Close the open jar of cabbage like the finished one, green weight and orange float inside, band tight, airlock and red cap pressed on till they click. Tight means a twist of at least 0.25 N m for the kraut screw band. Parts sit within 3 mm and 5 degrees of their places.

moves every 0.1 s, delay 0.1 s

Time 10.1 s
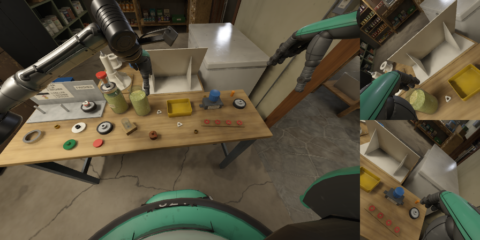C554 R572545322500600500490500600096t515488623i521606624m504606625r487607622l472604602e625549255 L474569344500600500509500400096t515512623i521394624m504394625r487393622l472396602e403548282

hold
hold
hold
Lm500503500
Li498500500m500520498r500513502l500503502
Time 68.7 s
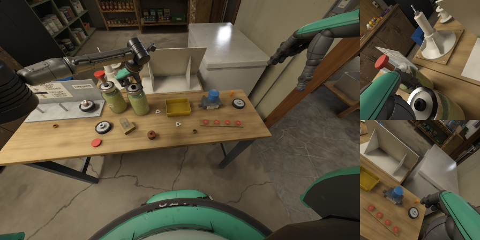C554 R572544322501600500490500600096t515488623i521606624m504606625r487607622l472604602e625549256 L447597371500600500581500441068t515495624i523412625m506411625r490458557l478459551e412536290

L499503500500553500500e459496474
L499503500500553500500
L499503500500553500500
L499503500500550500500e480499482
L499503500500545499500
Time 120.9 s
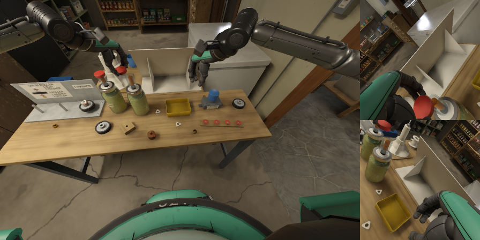C554 R519572352500600500446500584022t515529624i524565626m506565625r490540566l479539559e607534290 L445569366504599513471513405037t514481624i524430625m506429625r490457556l478458551e386531266

L504515505
hold
L500502499
Lt503479495
hold
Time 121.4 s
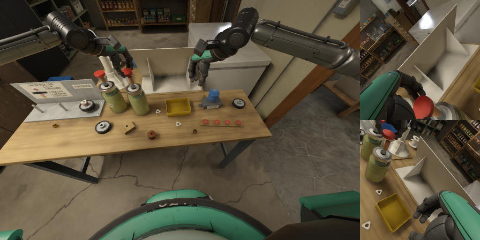C554 R519572352500600500446500584022t515529624i524565626m506565625r490540566l479539559e607534290 L447574369504599513474514404037t514481624i524430625m506429625r490457556l478458551e388532270

hold
L500502500501500501500
L500504500
L500504500
L501503500
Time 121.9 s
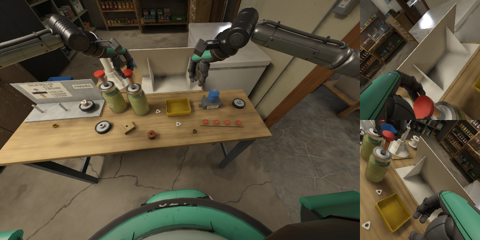C554 R519572352500600500446500584022t515529624i524565626m506565625r490540566l479539559e607534290 L447575369503599514474514405037t514481624i524430625m506429625r490457556l478458551e388532270

L501504500
L501504500
L500502501
L500501501
L501501501
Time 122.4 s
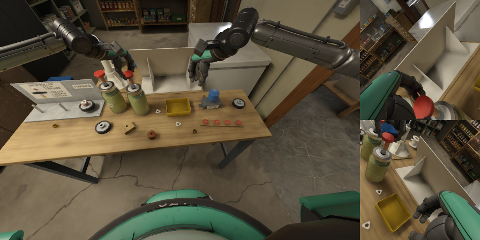C554 R519572352500600500446500584022t515529624i524565626m506565625r490540566l479539559e607534290 L447577369503599514474514405037t514481624i524430625m506429625r490457556l478458551e389533270

L501501501
L500501501500499501500
hold
L500501501498500500500
L500501501496500501500
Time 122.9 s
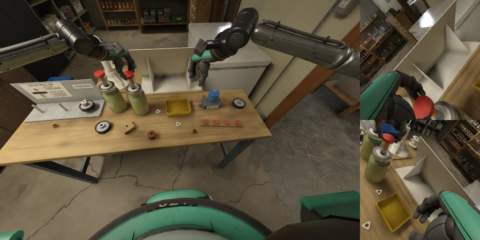C554 R519572352500600500446500584022t515529624i524565626m506565625r490540566l479539559e607534290 L447578370502599514474514404037t514481624i524430625m506429625r490457556l478458551e389533271

L501501501495500502500
L501502501494500502500
L501502500494500501500
L500501500496500501500
L500500501497500501500
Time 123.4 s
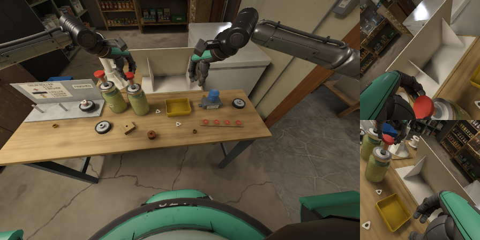C554 R519572352500600500446500584022t515529624i524565626m506565625r490540566l479539559e607534289 L447579370500600503474503403036t514481624i524430625m506429625r490457556l478458551e392532274

L500500500497500501500
hold
L501499500500500500500
hold
Lt503480496
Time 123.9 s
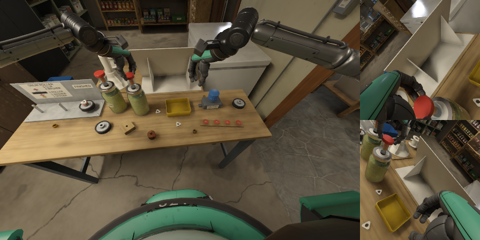C554 R519572352500600500446500584022t515529624i524565626m506565625r490540566l479539559e607534290 L447579370499600501474500403037t514481624i524430625m506429625r490457556l478458551e393532275

Lt501490499i499505499m500505499
Lt500501500i500499500m500500501
Lm500499500
Lt500501500i500498500m500498500
Lt500501500i500498500m500498499
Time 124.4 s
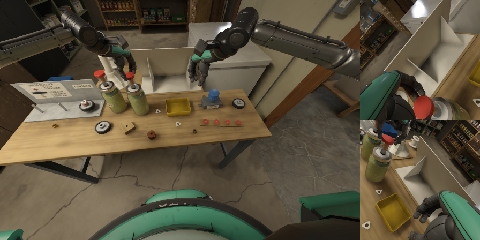C554 R519572352500600500446500584022t515529624i524565626m506565625r490540566l479539559e607534290 L447579370499600501474500403041t514483624i524428625m506427626r490457556l478458551e393532275

Lt500503500i500497500m500497500
Lt501503500i500495500m500496500r500501502l500501501
Lt501501500r500502506l501502506
L499500500r500501504l500501504
Li500499500r500501503l500501503
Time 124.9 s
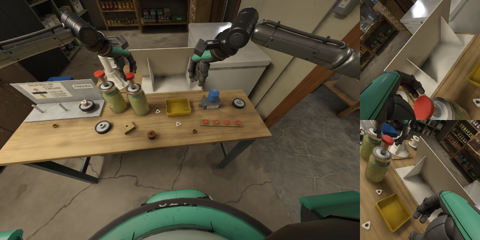C554 R519572352500600500446500584022t515529624i524565626m506565625r490540566l479539559e607534290 L447579370499600501474500403048t515485624i524423625m506422626r490459561l478460555e393532275

L500498500r500502503l501502503
L500495500r500502504
L500492499502500499500
L500491499504500498500r500500502l500500501
L498490499507500497500l500499501
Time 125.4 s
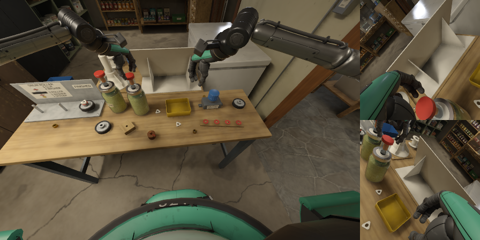C554 R519572352500600500446500584022t515529624i524565626m506565625r490540566l479539559e607534290 L447576370500600504474504403048t515485624i524422625m506422626r490461565l479462558e392532274

L496490498509501497500r500499501e489498487
L497493498508501497500r500499501
Ll500499501
hold
hold
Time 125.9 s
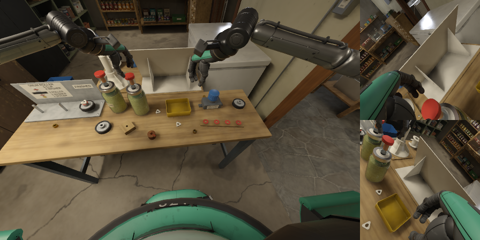C554 R519572352500600500446500584022t515529624i524565626m506565625r490540566l479539559e607534290 L446573370504599514474514405048t515485624i524422625m506422626r490460566l478461559e389532270

Lt501499500i500499500
Lt518491500i501489500m501494501r500500502
Lt544469492i502468494m500477502r500499520l501503506
Lt552448475i502451484m499445492r496469550l496490532
Lt534434459i501454479m498441483r493417543l486453543
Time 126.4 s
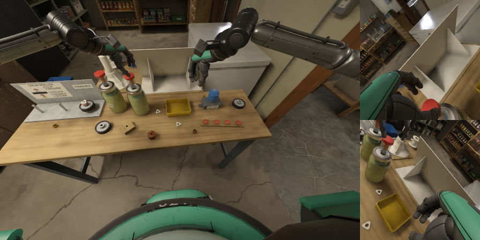C554 R519572352500600500446500584022t515529624i524565626m506565625r490540566l479539559e607534290 L446573370504599514474514405050t558458618i526391620m506396628r490458590l480462570e389532270

Lt498437456i501469481m498458481r493399509l480422521
Lm499482487r497431486l484431497
Lt493487490i500496496m500494495l492462484
Lt498502503i496512510m500508506r500499499l500490493
Lt498517512i491541524m499547518r501524513l502506504
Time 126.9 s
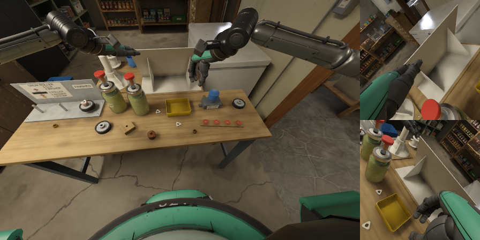C554 R519572352500600500446500584022t515529624i524565626m506565625r490540566l479539559e607534290 L446573370504599514474514405026t562400576i525364604m504355610r483361604l458382590e389532270

Lt485529514i491573524m500590498r504575509l508544514
Lt473540507i496572512m502588466r507593472l515574492
Lt469540495i500551500m503553450r506567452l515567465
Lt477528492r503525459l517532458
Lt486517494l507506478
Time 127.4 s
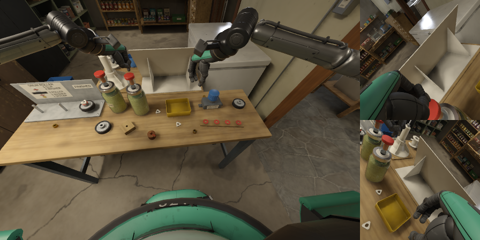C554 R519572352500600500446500584022t515529624i524565626m506565625r490540566l479539559e607534290 L446573370504599514474514405000t529449584i517447626m506456578r490459574l478461568e389532270

Lt495504497i500505499m500500496r500501493l501501493
Lt498502499i500502499r500500495l500500497
L500502500t498502499i500502499
L500505500t499501499
L500506500t499500499i500498501
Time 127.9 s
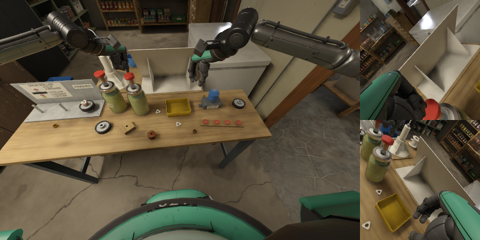C554 R519572352500600500446500584022t515529624i524565626m506565625r490540566l479539559e607534290 L446574370504599514474514405000t522456581i518454624m506456575r490460567l478461560e389532270

L500506500i500498501
L500506500
L500505500
L500505500
L500507500i499500500
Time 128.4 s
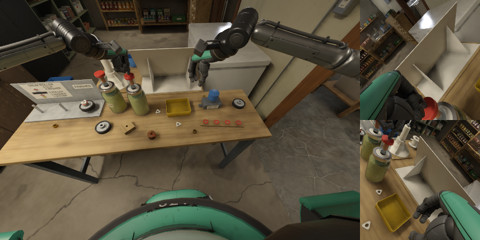C554 R519572352500600500446500584022t515529624i524565626m506565625r490540566l479539559e607534290 L446577371504599514474515405000t521456580i518453624m506456575r490460566l478461560e389533270

L499510499i499499500
L499512499
L499514500
L499516500498500501500i499498501
L499518499
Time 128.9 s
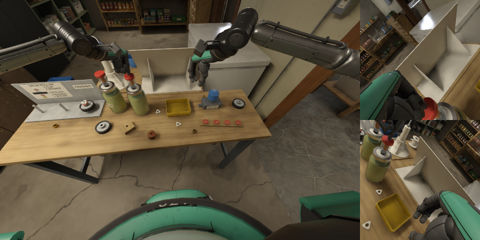C554 R519572352500600500446500584022t515529624i524565626m506565625r490540566l479539559e607534290 L446577371505599515474516405000t521456580i518454624m506456575r490460566l478461560e389534271

L499520499
L499521499i499497501
hold
Li499496501
hold
L499519499
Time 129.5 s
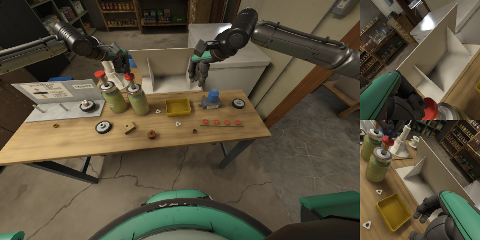C554 R519572352500600500446500584022t515529624i524565626m506565625r490540566l479539559e607534291 L446577371505599516474517405000t521456580i518454624m506456575r490460566l478461560e388534271

L499510499i499497501
L497500498
L490491495i499496501
L480483490499499500500i499496501
L469483482499495500500i500498501
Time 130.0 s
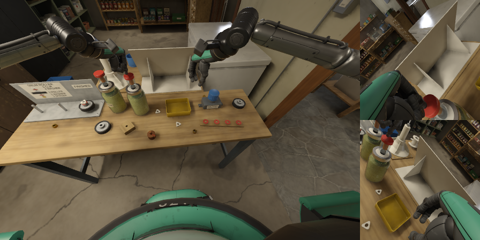C554 R519572352500600500446500584022t515529624i524565626m506565625r490540566l479539559e607534289 L442574368504599513474514404000t521456580i517452624m506456575r490460566l478461560e386532266

L459490476497490500500e483493472
L455496475496488500500i500501500e483494469
L454499475496487500500i500501500e485497468
L455501476496487501500
L455501476495488501500
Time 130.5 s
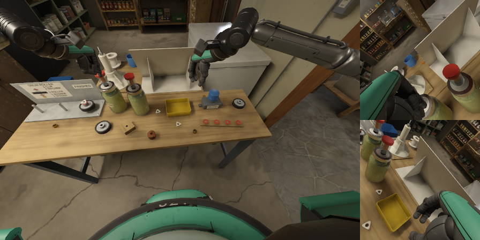C554 R519572352500600500446500584022t515529624i524565626m506565625r490540566l479539559e607534289 L418572355501600508496508400000t521456580i517452625m506456575r490460566l478461560e378531250

L455502475495488500500
L455501475496487500500
L457502477496488500500
L460502479496490501500
L469502483498493501500
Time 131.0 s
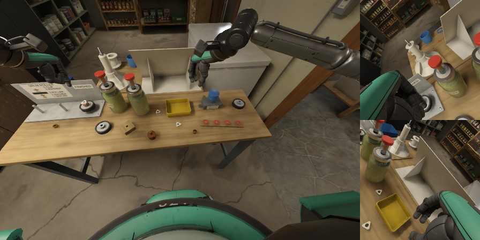C554 R519573352500600500446500584022t515529624i524565626m506565625r490540566l479539559e607534290 L394573342500600501518501402000t521456580i517452625m506456575r490460566l478461560e374531236

L479502488499497500500
L490501494
hold
L500500500
hold
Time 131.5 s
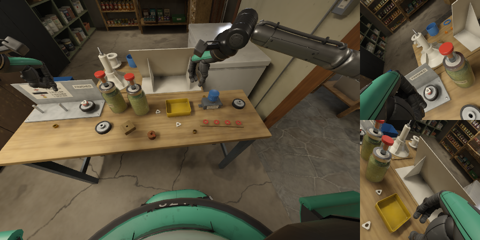C554 R519573352500600500446500584022t515529624i524565626m506565625r490540566l479539559e607534290 L389573339500600500520500402000t521456580i517452625m506456575r490460566l478461560e374532232

hold
hold
hold
hold
hold
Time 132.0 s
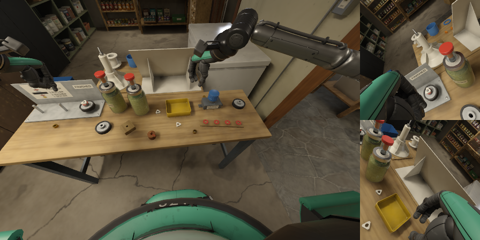C554 R519573352500600500446500584022t515529624i524565626m506565625r490540566l479539559e607534290 L389573339500600500520500402000t521456580i517452625m506456575r490460566l478461560e374532232

done
